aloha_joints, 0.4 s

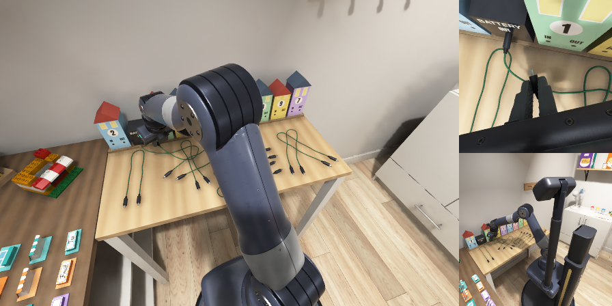R joints -23 38 75 3 42 -6, 602 239 75, 37 20 -91, 46 -89 -1, 11. Torso joints 326. Base. Head -16 48. Camera 17 132 600, 64 -19 -74, -28 -96 0
[-0.400, 0.663, 1.307, 0.059, 0.739, -0.113, 0.10, 0.326, 0.000, 0.000, 0.000, -0.286, 0.833]

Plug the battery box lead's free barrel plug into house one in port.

[-0.460, 0.772, 1.164, -0.255, 0.822, 0.591, 0.00, 0.326, 0.000, 0.000, 0.000, -0.285, 0.833]
